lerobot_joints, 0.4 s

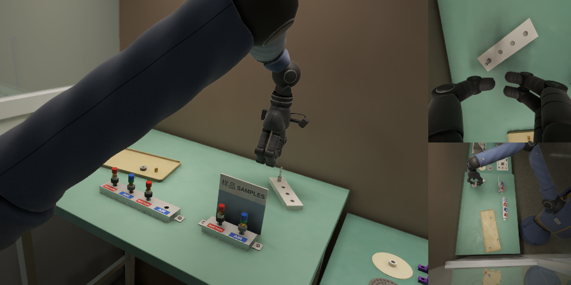R joints 4 132 -32 85 -67 43 -53, 431 -940 85, 0 1 -100, -68 73 1, 16, tips 0 -20 158, 15 19 160, -15 18 160. Torso joints 433. Base. Camera -394 -479 501, 88 -30 -37, -28 -95 9
{"j1.pos": 4.1, "j2.pos": 131.5, "j3.pos": -32.1, "j4.pos": 85.1, "j5.pos": -67.3, "j6.pos": 43.4, "j7.pos": -52.7, "grip.pos": 10, "thumb_x.pos": 0.0, "thumb_y.pos": -19.8, "thumb_z.pos": 158.2, "index_x.pos": 15.2, "index_y.pos": 18.8, "index_z.pos": 160.0, "middle_x.pos": -15.2, "middle_y.pos": 18.4, "middle_z.pos": 159.9, "t1.pos": 432.6, "forward.pos": 0.0, "left.pos": 0.0, "turn_left.pos": 0.0}

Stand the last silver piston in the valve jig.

{"j1.pos": 0.9, "j2.pos": 130.2, "j3.pos": -32.3, "j4.pos": 80.3, "j5.pos": -66.1, "j6.pos": 43.9, "j7.pos": -55.0, "grip.pos": 10, "thumb_x.pos": 0.0, "thumb_y.pos": -19.7, "thumb_z.pos": 158.2, "index_x.pos": 15.2, "index_y.pos": 19.3, "index_z.pos": 160.0, "middle_x.pos": -15.2, "middle_y.pos": 18.7, "middle_z.pos": 160.0, "t1.pos": 432.7, "forward.pos": 0.0, "left.pos": 0.0, "turn_left.pos": 0.0}
